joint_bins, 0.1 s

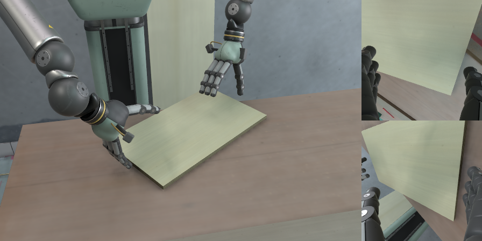R joints 101 7 -134 57 -21 66 -129, 612 30 88, -35 55 -76, 41 -64 -66, 126, tips 0 -75 145, 23 74 147, 0 74 147, -23 74 147. L joints 67 88 -74 138 -62 -13 75, 419 310 69, 36 -22 -91, -43 83 -37, 126, tips 0 75 145, 23 -74 147, 0 -74 147, -23 -74 147. Torso joints 690. Camera 1330 7 641, -80 15 -58, 18 98 -1

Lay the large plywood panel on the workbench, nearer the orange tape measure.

126 127 128 127 129 127 128 255 128 128 128 128 128 128 128 128 128 128 128 128 125 130 126 128 133 125 125 255 128 128 128 128 128 128 128 128 128 128 128 128 128
